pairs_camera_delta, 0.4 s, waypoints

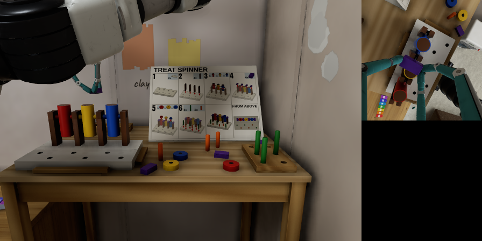R -268 -95 727, 17 98 14, -10 16 -98, 28, tips 0 -48 201, 6 2 199, -6 2 198. Camera 287, -1 -97 -24

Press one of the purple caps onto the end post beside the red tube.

position x=-130 y=+17 z=-2 rotation rx=-2.5 ry=-2.7 rz=-3.8 grip=-15 thumb thumb_x=+0 thumb_y=+24 thumb_z=-3 index index_x=-7 index_y=-17 index_z=-6 middle middle_x=+7 middle_y=-17 middle_z=-6
